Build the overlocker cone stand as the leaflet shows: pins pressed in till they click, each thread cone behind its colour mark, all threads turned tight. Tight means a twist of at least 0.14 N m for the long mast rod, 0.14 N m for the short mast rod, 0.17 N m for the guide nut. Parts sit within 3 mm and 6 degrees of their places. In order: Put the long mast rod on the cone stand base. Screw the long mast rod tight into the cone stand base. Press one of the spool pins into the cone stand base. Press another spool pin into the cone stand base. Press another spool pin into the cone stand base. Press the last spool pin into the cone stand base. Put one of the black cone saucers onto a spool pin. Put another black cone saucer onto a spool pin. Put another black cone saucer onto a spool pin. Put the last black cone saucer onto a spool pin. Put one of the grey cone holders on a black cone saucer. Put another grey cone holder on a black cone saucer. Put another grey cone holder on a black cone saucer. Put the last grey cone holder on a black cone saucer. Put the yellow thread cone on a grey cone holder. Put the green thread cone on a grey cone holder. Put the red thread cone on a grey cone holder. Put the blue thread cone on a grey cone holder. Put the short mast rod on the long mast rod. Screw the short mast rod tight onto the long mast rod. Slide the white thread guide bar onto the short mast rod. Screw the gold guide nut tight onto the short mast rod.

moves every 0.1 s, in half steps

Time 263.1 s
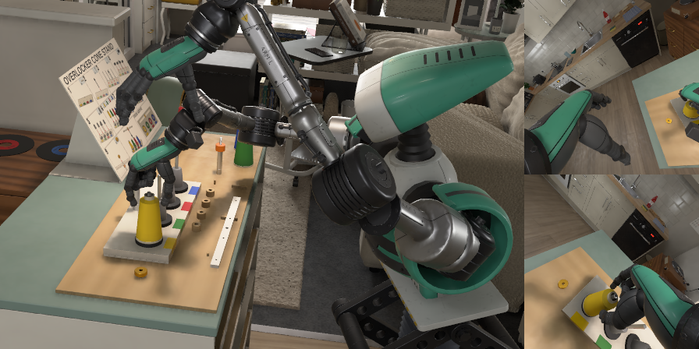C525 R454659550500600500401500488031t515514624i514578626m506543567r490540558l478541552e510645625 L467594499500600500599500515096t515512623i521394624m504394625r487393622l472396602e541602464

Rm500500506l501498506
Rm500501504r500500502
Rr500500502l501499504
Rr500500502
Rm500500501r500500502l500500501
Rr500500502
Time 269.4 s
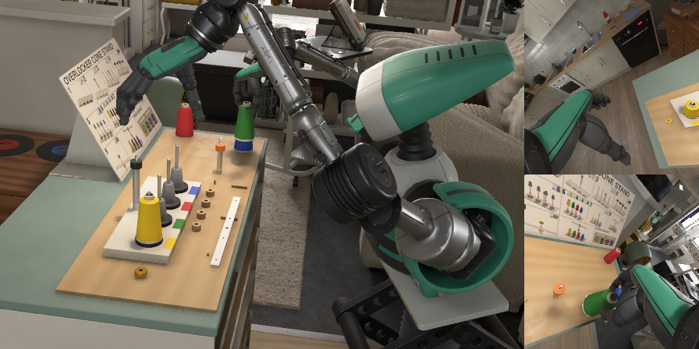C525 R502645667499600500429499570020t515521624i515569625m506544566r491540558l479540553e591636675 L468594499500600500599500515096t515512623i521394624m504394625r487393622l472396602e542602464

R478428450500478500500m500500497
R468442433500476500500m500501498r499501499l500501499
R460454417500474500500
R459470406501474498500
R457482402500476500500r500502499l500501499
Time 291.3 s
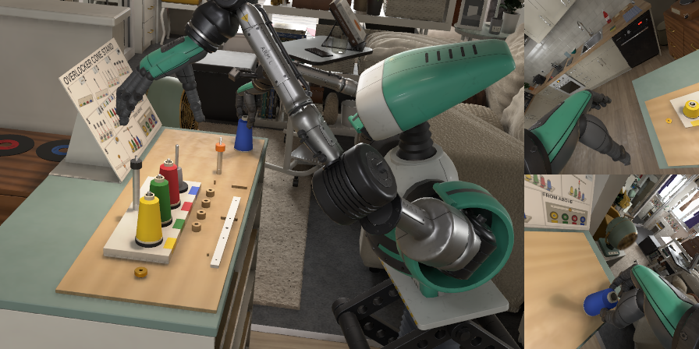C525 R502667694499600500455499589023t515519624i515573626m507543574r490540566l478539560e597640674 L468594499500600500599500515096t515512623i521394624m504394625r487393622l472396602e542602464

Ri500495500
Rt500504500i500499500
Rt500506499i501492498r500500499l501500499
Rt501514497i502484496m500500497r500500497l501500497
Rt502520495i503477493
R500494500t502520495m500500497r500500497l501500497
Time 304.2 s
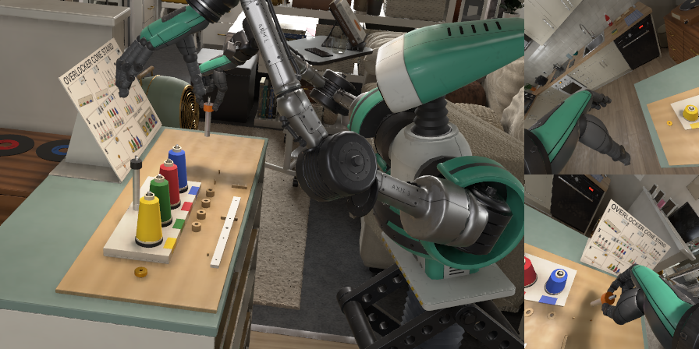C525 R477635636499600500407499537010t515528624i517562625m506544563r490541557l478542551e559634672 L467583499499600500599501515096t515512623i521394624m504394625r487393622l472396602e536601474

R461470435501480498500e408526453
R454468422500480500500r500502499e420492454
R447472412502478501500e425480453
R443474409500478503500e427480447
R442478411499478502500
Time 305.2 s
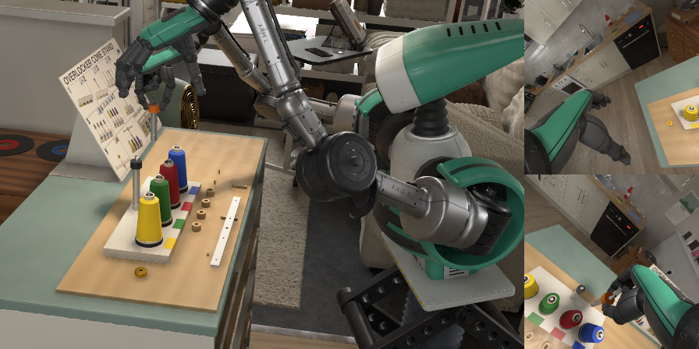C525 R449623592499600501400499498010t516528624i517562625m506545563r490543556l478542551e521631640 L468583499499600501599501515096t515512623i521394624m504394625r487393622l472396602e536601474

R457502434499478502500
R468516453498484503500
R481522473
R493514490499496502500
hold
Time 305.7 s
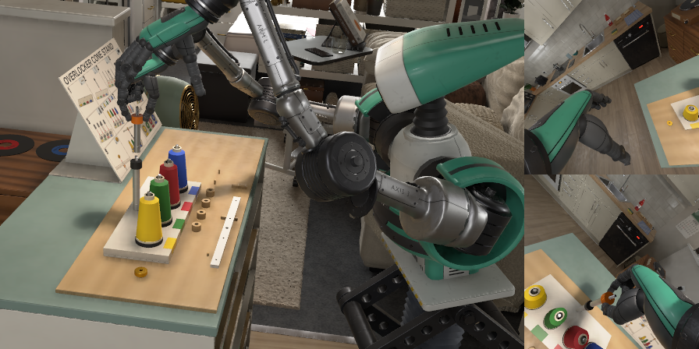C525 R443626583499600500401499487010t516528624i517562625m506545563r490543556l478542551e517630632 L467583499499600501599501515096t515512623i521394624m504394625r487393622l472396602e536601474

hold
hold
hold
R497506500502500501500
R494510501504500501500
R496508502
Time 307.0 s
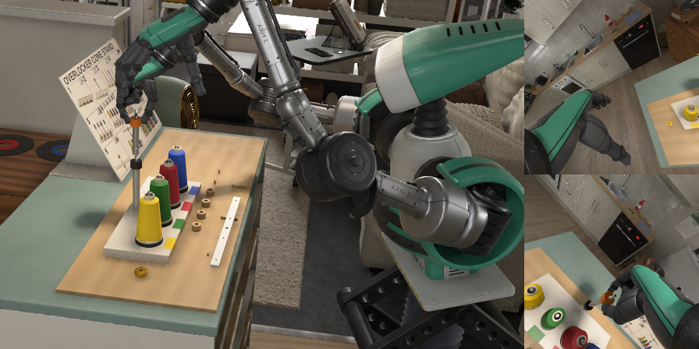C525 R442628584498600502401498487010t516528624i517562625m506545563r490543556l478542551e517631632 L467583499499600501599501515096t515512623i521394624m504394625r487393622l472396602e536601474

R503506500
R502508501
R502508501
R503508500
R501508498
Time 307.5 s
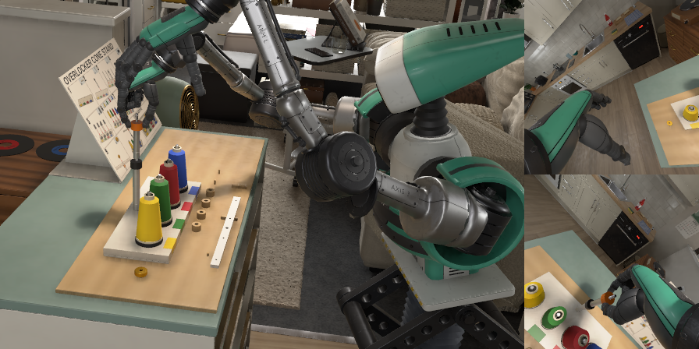C525 R443630584498600502401498487010t516528624i517562625m506545563r490543556l478542551e517633633 L467583499499600501599501515096t515512623i521394624m504394625r487393622l472396602e536601474

R500508500
R500506500
R503498500
hold
hold
hold
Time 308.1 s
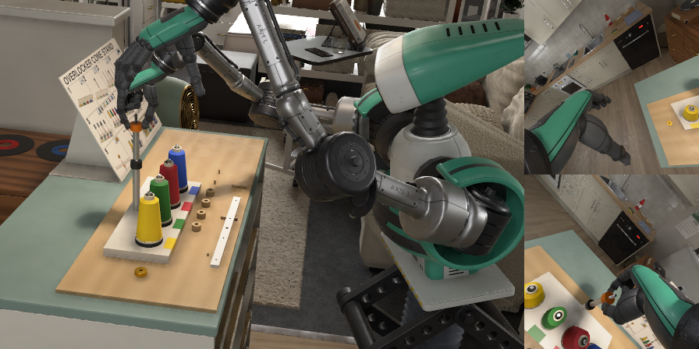C525 R443630584498600502401498487010t516529624i517563625m506545563r490543556l478542551e517633633 L467583499499600501599501515096t515512623i521394624m504394625r487393622l472396602e536601474

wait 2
Rt501511497i501489497m500500501r500500501l500500501
Rt500497500i500503500m500500502r500499502
Rt498495500i501505500m500500503r500499502l500499502
Rt494497500i506503500m500500503r500499502
Rt488501500i511498500r500500502l501499502
Rt486506500i513494500m500500502r500500502
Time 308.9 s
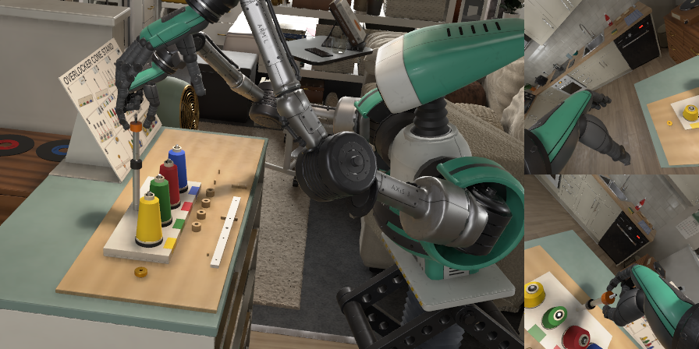C525 R443630583498600502401498487015t510526624i523567626m506545567r490542559l478541553e517633633 L468583499499600501599501515096t515512623i521394624m504394625r487393622l472396602e536601474

Rt490508500i509492500
Rt499510500i502490499r500500501l500500501
Rt509514498i494486496m500500501r500500501
Rt513516497i490483494l500500501
Rt515510498i492487495m500500501r500500501
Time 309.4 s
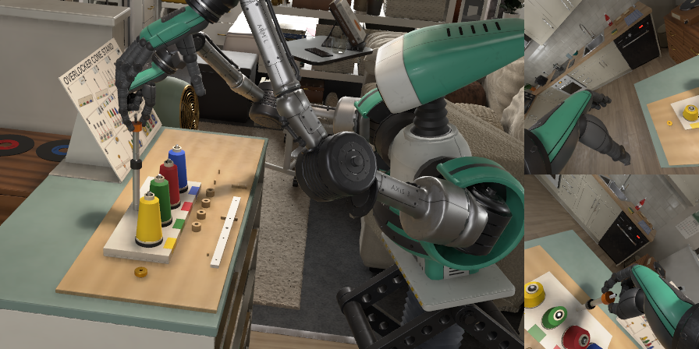C525 R443630584498600502401498487001t503535624i529557625m506545568r490542561l478541555e517633633 L467583499499600501599501515096t515512623i521394624m504394625r487393622l472396602e536601474

Rt515510498
Rt515511497i493487494
Rt514513496i492486493m500500501
Rt514515495
Rt513517494i494484493
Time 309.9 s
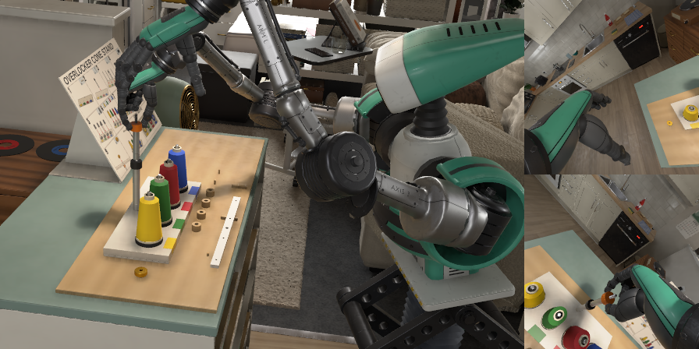C525 R443630583498600502401498487007t509531625i523561626m506545569r490542561l478541555e517633633 L467583499499600501599501515096t515512623i521394624m504394625r487393622l472396602e536601474

Rt512518493l500500501
Rt511519493i497481493
hold
Rt504499500i497500500
Rt502496499i497503499
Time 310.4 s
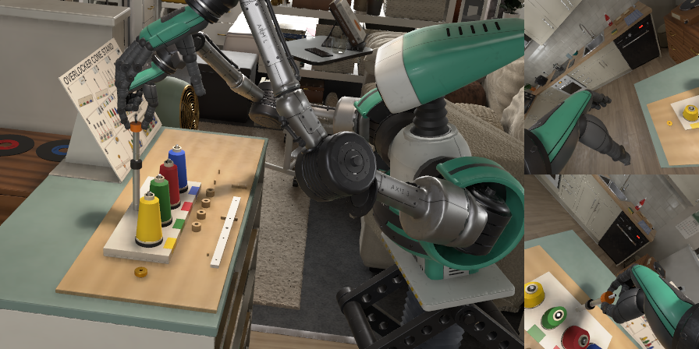C525 R443630584498600502401498487010t518529624i516564626m506545570r490542561l478541556e517633633 L467583499499600501599501515096t515512623i521394624m504394625r487393622l472396602e536601474

Rt501495499i498504499
Rt496497499i502502499
Rt489500500i510500500
Rt484505500i515495500
Rt485507500i514493500
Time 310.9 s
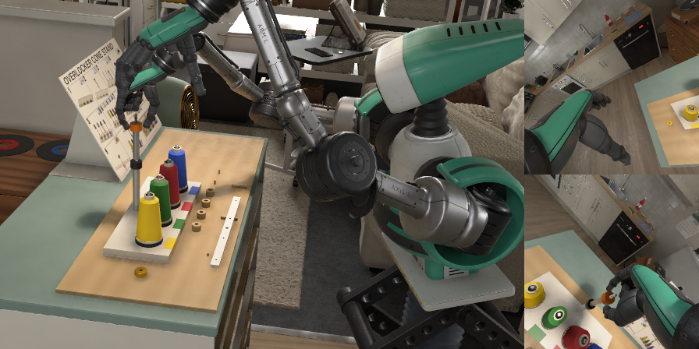C525 R443630584498600502401498487014t509526624i525566625m506545570r490542561l478541556e517633633 L468583499499600501599501515096t515512623i521394624m504394625r487393622l472396602e536601474

Rt493509500i506491499
Rt504512500i497488498r500500501
Rt512516498i491484495
Rt516511499
Rt515510498
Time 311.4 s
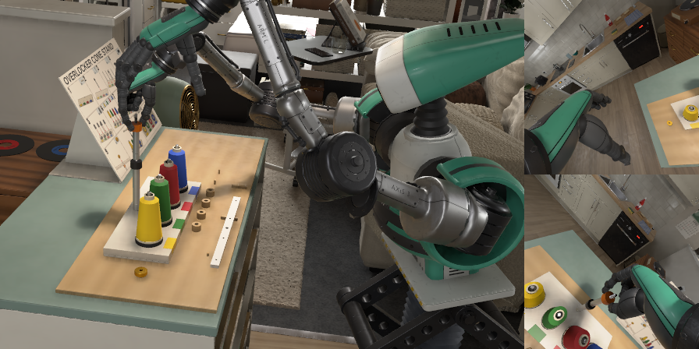C525 R443630583498600502401498487001t504535624i529557625m506545570r490542562l478541556e517633633 L468583499499600501599501515096t515512623i521394624m504394625r487393622l472396602e536601474

Rt515511497i493487494
Rt514513496
R500500500t514514495i492485493
Rt513516494
Rt513517493i493483493
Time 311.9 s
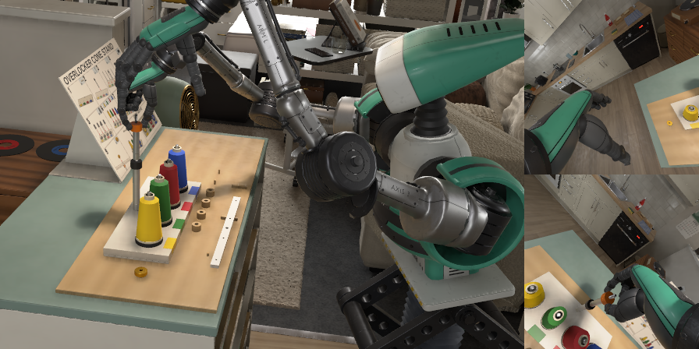C525 R443630584498600502401498487008t511530625i524561626m506545570r490542562l478541556e517633633 L467583499499600501599501515096t515512623i521394624m504394625r487393622l472396602e536601474

Rt511519493
Rt510520493
Rt504501500i497500500
Rt502498500i497503500
Rt501496499i498504499
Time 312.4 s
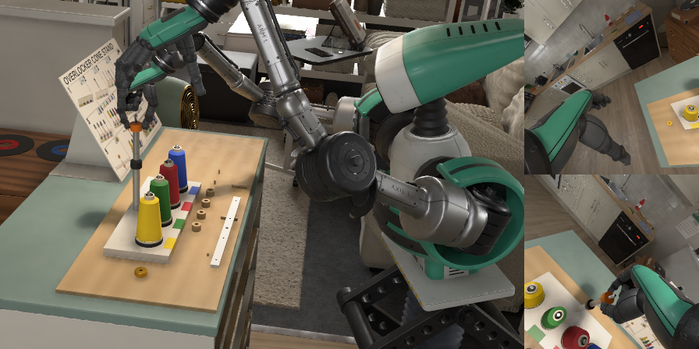C525 R443630584498600502401498487012t518528625i516565626m506545570r490542562l478541556e517633633 L467583499499600501599501515096t515512623i521394624m504394625r487393622l472396602e536601474

Rt499497499i500503499
Rt492498500i507501500
Rt485502500i513497500
Rt483507500i515493500
Rt489509500i510492500
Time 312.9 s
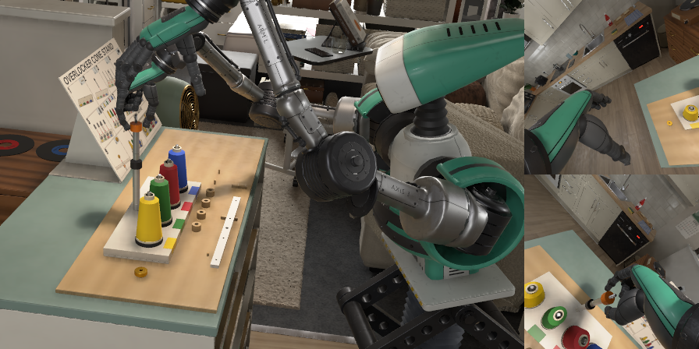C525 R443630584498600502401498487012t505527624i528564625m506545570r490542562l478541556e517633633 L468583499499600501599501515096t515512623i521394624m504394625r487393622l472396602e536601474

Rt500511499i501490498
Rt510515498i493485496
Rt514516497i491483494
Rt515510498i492487495
hold
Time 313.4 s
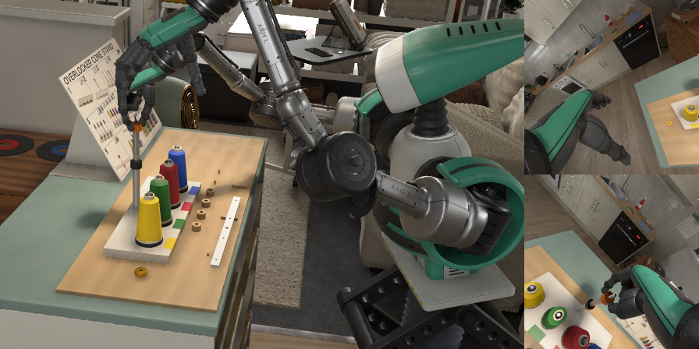C525 R443630584498600502401498487001t504535624i530557625m506545570r490542562l478541556e517633633 L468583499499600501599501515096t515512623i521394624m504394625r487393622l472396602e536601474

Rt515511497i491487494
Rt515513495i492486493
Rt514515495
Rt513517494i494484493
Rt512518493
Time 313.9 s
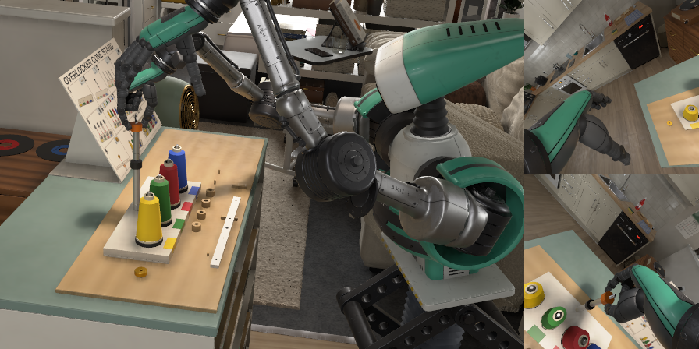C525 R442630584498600502401498487008t511530624i523562626m506545570r490542562l478541556e517633633 L467583499499600501599501515096t515512623i521394624m504394625r487393622l472396602e536601474

Rt512519493i496482493
hold
Rt504499500i497501500
Rt502496500i498504500
Rt500496500i499504500
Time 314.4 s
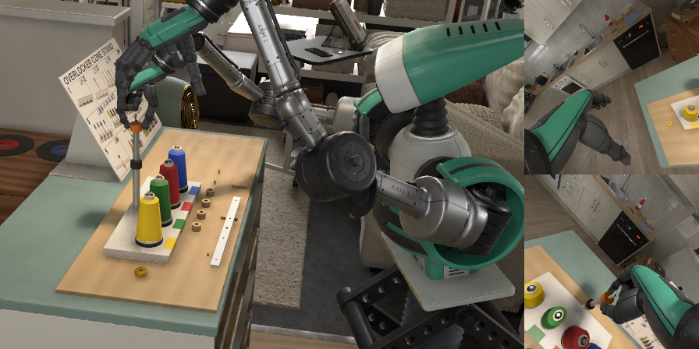C525 R443630584498600502401498487012t519527624i515565626m506545570r490542562l478541556e517633633 L467583499499600501599501515096t515512623i521394624m504394625r487393622l472396602e536601474

Rt495497499i504502499
Rt487500500i511499500
Rt483505500i515495500
Rt486508500i513493500
Rt496510499i505491499
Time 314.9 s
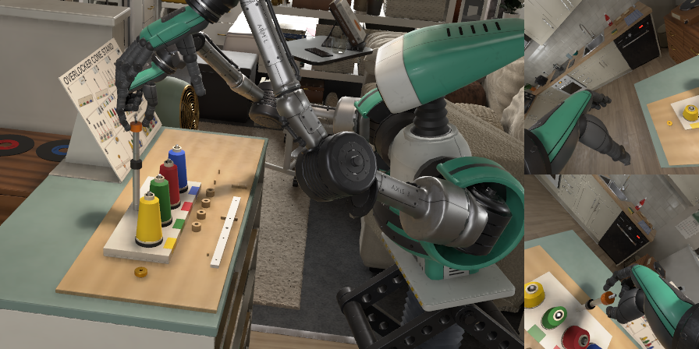C525 R443630584498600502401498487010t502529624i530563626m506545570r490542562l478541556e517633633 L467583499499600501599501515096t515512623i521394624m504394625r487393622l472396602e536601474

Rt506514499i495487497
Rt512516497i490483494
Rt515511498i492487495
hold
Rt515511497i493487494
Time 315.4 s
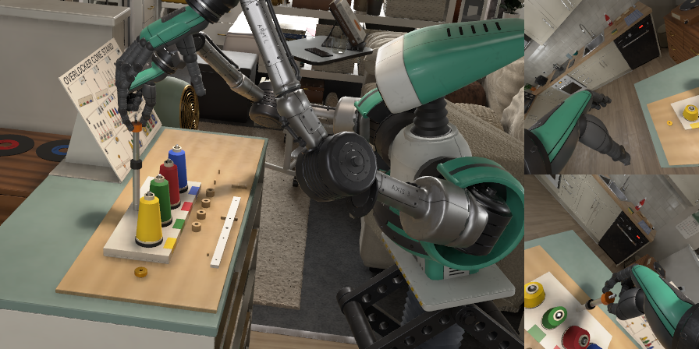C525 R443630584498600502401498487003t505533624i528558625m506545570r490542562l478541556e517633633 L468583499499600501599501515096t515512623i521394624m504394625r487393622l472396602e536601474

Rt514513496
Rt514514495i492485493
Rt514516494i493484493
Rt513518494i494483493
Rt511519493i496482493
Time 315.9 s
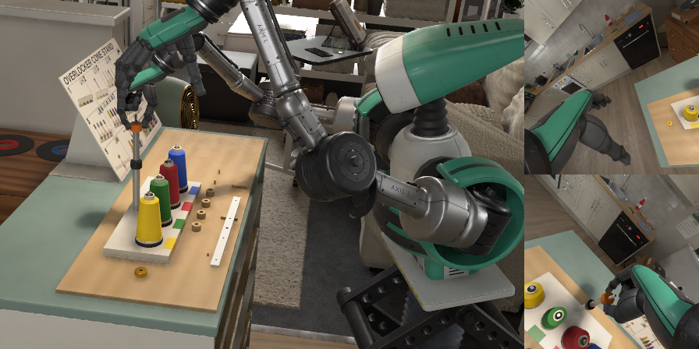C525 R442630584498600502401498487009t513529625i520562626m506545570r490542562l478541556e517633633 L467583499499600501599501515096t515512623i521394624m504394625r487393622l472396602e536601474

Rt509520493
Rt504500499i498500500
Rt502497499i500503500
Rt501496500i500504500
Rt497497500i502503500
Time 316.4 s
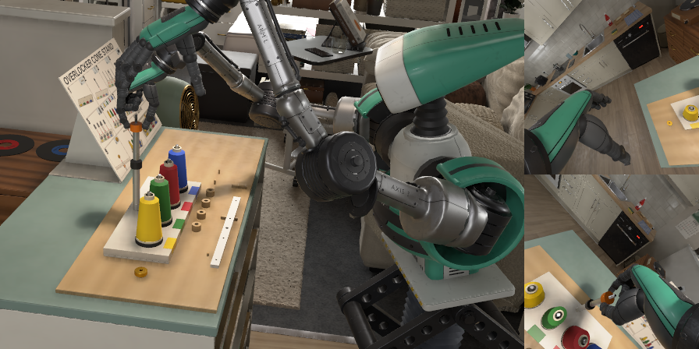C525 R443630584498600502401498487014t520527624i515566626m506545570r490542562l478541556e517633633 L467583499499600501599501515096t515512623i521394624m504394625r487393622l472396602e536601474

Rt490499500i508501500
R500500500t484503500i514496500
Rt484507500i515493500
Rt491509500i508491499
Rt502512499i498488497
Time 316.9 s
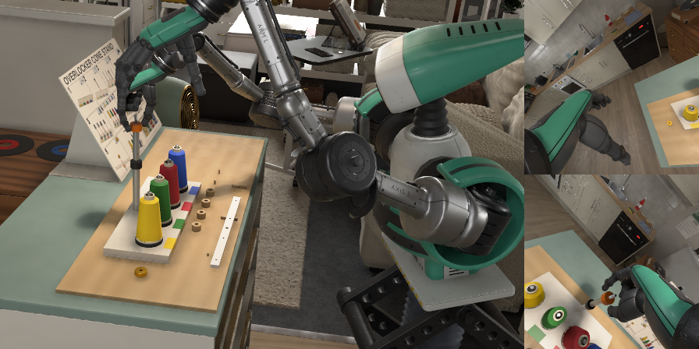C525 R443630584498600502401498487007t501531624i532561626m506545570r490542562l478541556e517633633 L467583499499600501599501515096t515512623i521394624m504394625r487393622l472396602e536601474

Rt511516498i492484495
Rt513516497i491484494
Rt515511498i492487495
Rt515511497
Ri492487494
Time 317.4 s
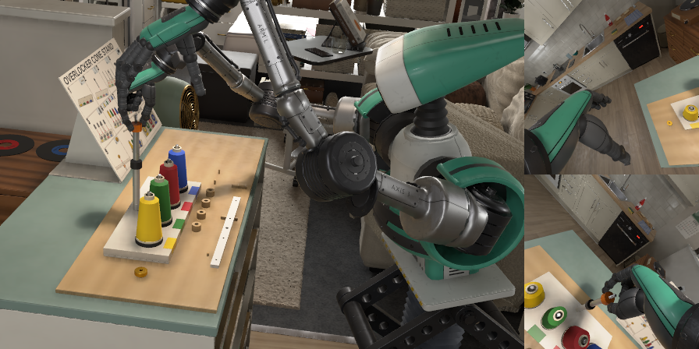C525 R443630584498600502401498487003t505533625i528557625m506545570r490542562l478541556e517633633 L468583499499600501599501515096t515512623i521394624m504394625r487393622l472396602e536601474

Rt515514495i492486493
Rt514516494
Rt514517493i493484493
Rt513519493
hold
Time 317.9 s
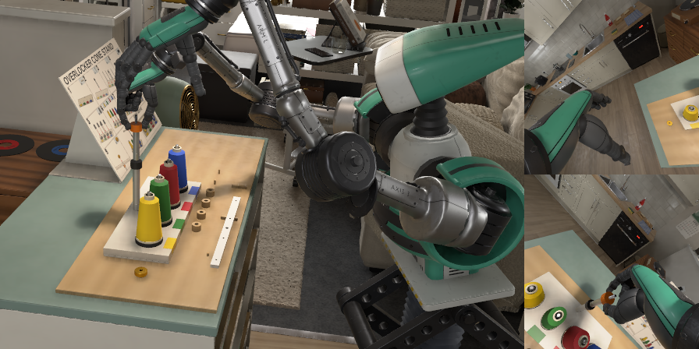C525 R442630584498600502401498487010t515529624i518562626m506545570r490542562l478541556e517633633 L467583499499600501599501515096t515512623i521394624m504394625r487393622l472396602e536601474

hold
Rt502499499i498502500
Rt502496499i498505500
Rt500496500
Rt493498500i505502500
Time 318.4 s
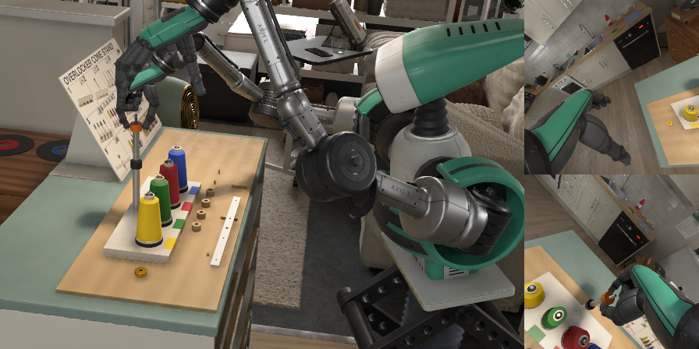C525 R443630584498600502401498487015t519526624i515566626m506545570r490542562l478541556e517633633 L468583499499600501599501515096t515512623i521394624m504394625r487393622l472396602e536601474

Rt486501500i512498500
Rt483506500i516494500
Rt488508500i512492500
Rt498511500i503490499
Rt508514498i494486496
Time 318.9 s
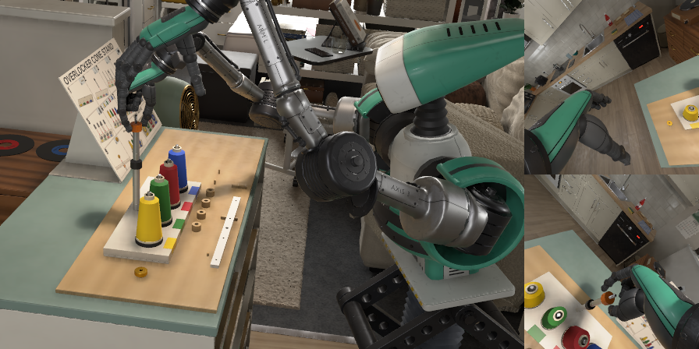C525 R443630584498600502401498487004t501533624i532559626m506545570r490542562l478541556e517633633 L467583499499600501599501515096t515512623i521394624m504394625r487393622l472396602e536601474

Rt513516497i490483494
Rt515511498i492487495
Ri492487495
Rt515511497i492487494
Rt515513496i492486493
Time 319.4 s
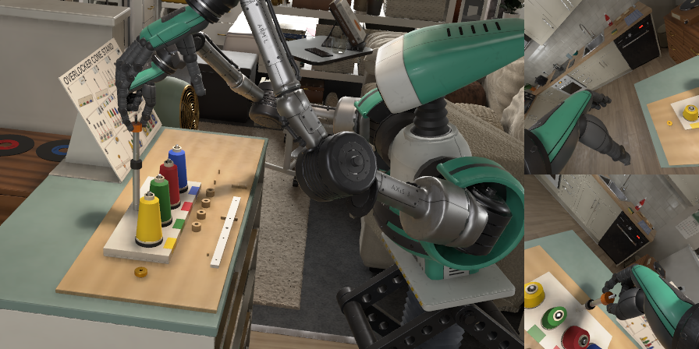C525 R443630584498600502401498487004t506532625i528558626m506545570r490542562l478541556e517633633 L468583499499600501599501515096t515512623i521394624m504394625r487393622l472396602e536601474

Rt514515494i492485492
Rt513517494
Rt512518493i494483493
Rt511520493
hold
